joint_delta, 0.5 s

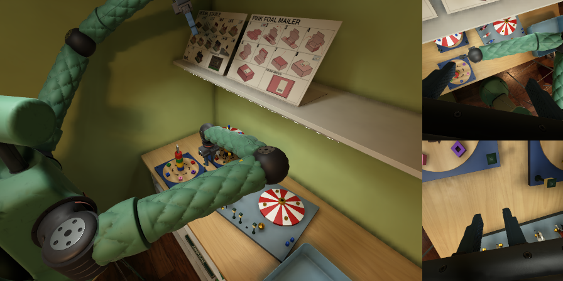R joints 99 30 -111 102 -86 72 -9, 764 -48 162, 0 0 -100, 98 -18 0, 32. L joints 131 22 -87 74 127 -95 18, 740 -30 834, 12 -33 -94, -71 -69 15, 110. Torso joints 731. Base. Camera 88 -685 968, 60 55 -58, 66 -75 -4

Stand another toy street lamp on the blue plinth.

R520627479598474504451500 L500500500500500500500500 T501 B500500500
